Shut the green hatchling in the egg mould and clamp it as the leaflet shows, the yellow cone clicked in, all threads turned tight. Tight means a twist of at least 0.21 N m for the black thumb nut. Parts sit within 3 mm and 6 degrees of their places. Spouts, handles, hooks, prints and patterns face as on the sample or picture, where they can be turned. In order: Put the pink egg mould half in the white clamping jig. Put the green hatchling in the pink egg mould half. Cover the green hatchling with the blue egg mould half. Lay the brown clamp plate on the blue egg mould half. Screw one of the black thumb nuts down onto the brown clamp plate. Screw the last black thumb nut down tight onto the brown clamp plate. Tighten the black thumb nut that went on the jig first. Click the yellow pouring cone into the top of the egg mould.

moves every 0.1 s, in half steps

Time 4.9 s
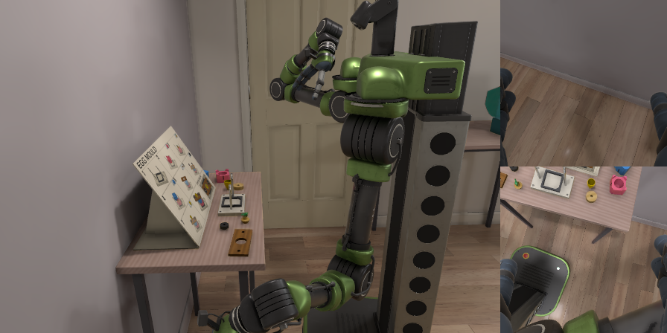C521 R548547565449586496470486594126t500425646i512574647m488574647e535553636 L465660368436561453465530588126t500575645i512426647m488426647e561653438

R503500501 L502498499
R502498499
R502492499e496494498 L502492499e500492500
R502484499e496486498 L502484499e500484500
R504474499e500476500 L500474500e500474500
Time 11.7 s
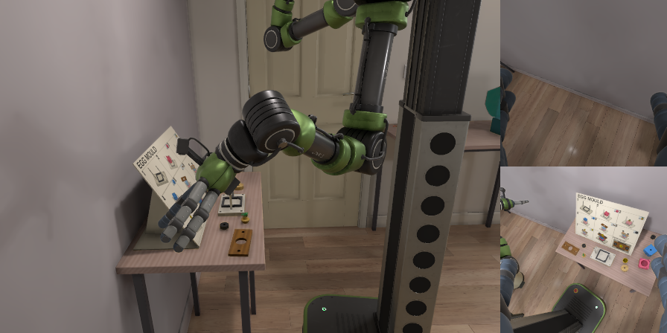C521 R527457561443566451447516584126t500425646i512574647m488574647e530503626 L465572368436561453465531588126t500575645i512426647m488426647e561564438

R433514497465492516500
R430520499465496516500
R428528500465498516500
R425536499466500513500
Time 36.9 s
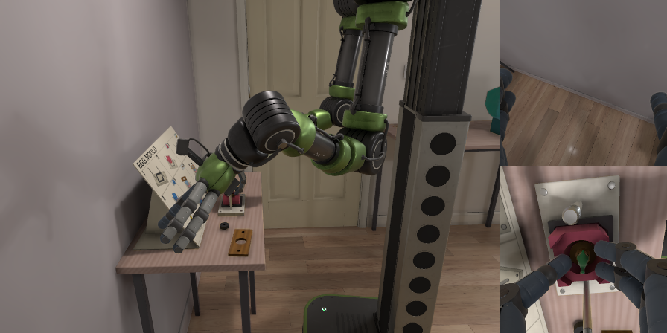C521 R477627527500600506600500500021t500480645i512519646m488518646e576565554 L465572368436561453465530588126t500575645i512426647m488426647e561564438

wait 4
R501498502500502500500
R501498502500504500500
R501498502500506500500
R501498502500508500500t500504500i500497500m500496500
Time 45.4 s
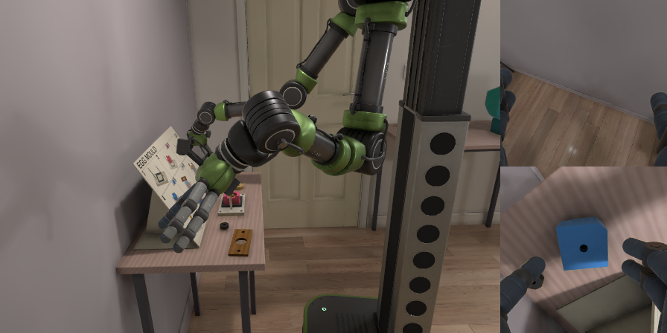C521 R439624591502600500588498453074t500454645i512545646m488545647e538550569 L465572368436561453465531588126t500575645i512426647m488426647e561564438

hold
hold
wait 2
R503508501
R502518499
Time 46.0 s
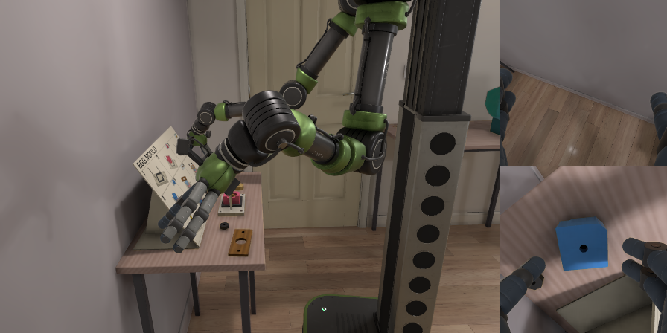C521 R440624591502600500588498453074t500454645i512545646m488545647e538550569 L465572368436561453465531588126t500575645i512426647m488426647e561564438

R502532499
R502538499
R503542501
R503540501
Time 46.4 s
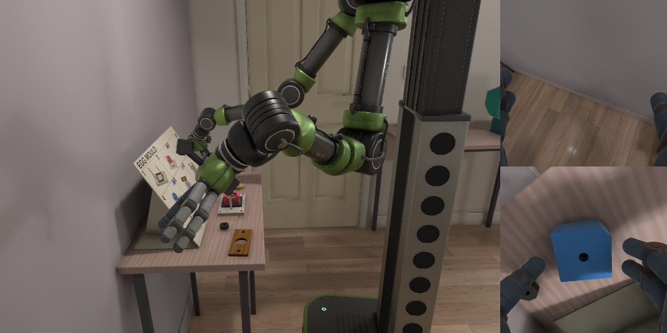C521 R440631591502600499588498453074t500454645i512545646m488545647e536549569 L465572368436561453465531588126t500575645i512426647m488426647e561564438

R503534501
R503526501t500505500i500496500m500496500
R503516501i500495500m500495500
Rt500505500i500495500m500495500
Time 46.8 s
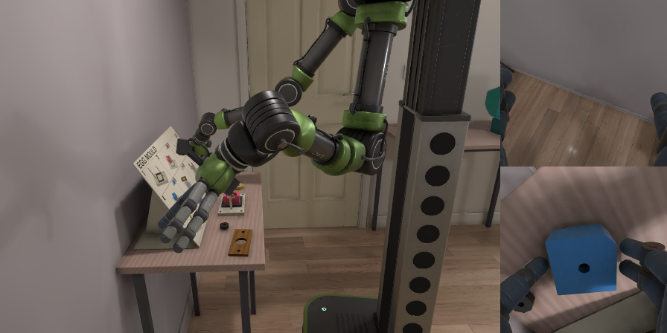C521 R439635591502600499588498453067t500458645i512541646m488541647e534547569 L465572368436561453465531588126t500575645i512426647m488426647e561564438

Rt500505500i500495500m500495500
Rt500505500i500495500m500495500
Rt500505500i500495500m500495500
Rt500505500i500495500m500495500
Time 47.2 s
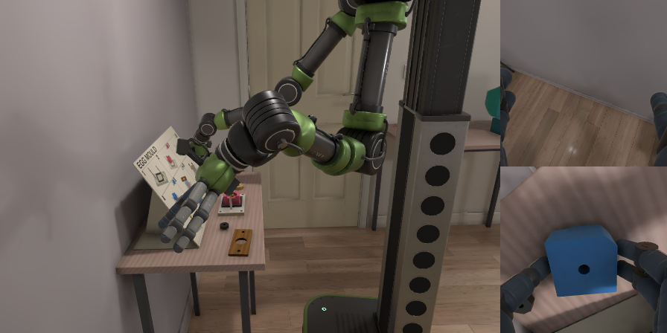C521 R440635591502600500588498453055t500464645i512536646m488536647e534547569 L465572368436561453465531588126t500575645i512426647m488426647e561564438

Rt500505500i500495500m500495500
Rt500502500i500498500m500498500
Rt500508499i500494499m500494499
Rt500515497i500489498m500489498
R503492501t500517496i500488498m500487497
R503478501t500517496i500486498m500486497
R506458498m500485497
